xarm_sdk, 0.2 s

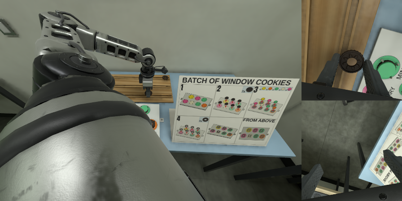R 305 -152 400, 0 0 -100, 0 100 0, 110. L 304 432 66, 1 1 -100, -56 -83 -1, 43. Base. Head 57 50. Camera 82 65 500, 35 54 -77, 84 -54 0
right.set_servo_cartesian([305.2, -152.4, 400.2, -180.0, -0.1, 180.0])
right.set_gripper_position(850)
left.set_servo_cartesian([303.9, 431.9, 66.0, -179.5, -0.1, -33.8])
left.set_gripper_position(336)
base.move(0.0, 0.0, 0.0)
head.move(57.0, 50.0)

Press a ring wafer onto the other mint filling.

right.set_servo_cartesian([305.2, -152.5, 400.3, -180.0, 0.0, 180.0])
left.set_servo_cartesian([266.4, 397.9, 64.0, -180.0, -0.1, -34.8])
left.set_gripper_position(290)
base.move(-0.2, 0.0, 0.0)
head.move(57.0, 49.9)
